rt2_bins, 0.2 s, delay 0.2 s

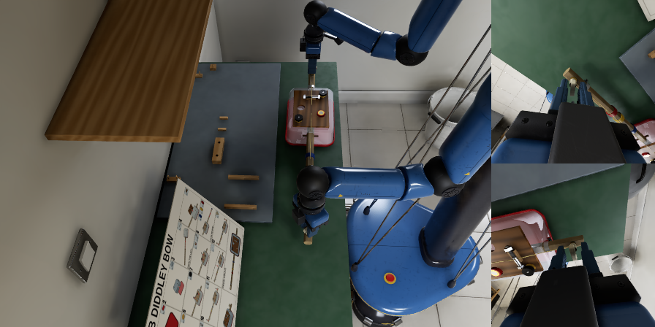R 423 -375 102, 0 0 -100, -4 -100 0, 32. L 442 278 99, -1 0 -100, 53 -85 -1, 23. Base. Camera 493 830 1142, 11 -59 -80, -99 -8 -8

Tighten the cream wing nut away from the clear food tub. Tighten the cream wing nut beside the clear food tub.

0 128 128 128 128 128 128 255 128 128 128 128 128 128 255 128 128 128
